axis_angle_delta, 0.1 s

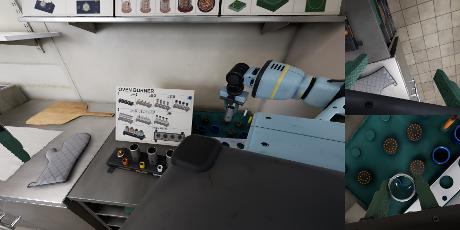R 185 -696 176, -3 -32 -95, -100 10 0, 39. L 431 31 341, 0 0 -100, 0 100 0, 110. Base. Head -55 36. Camera 119 -72 537, 46 -66 -59, -82 -57 0

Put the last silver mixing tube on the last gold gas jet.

right position: 2.0 5.9 0.3; rotation: 0.43 -0.10 0.90 1.7; gripper: 2.9
left position: 0.0 0.0 -0.1
base: 0.0 0.0 0.0
head: 0.1 0.0
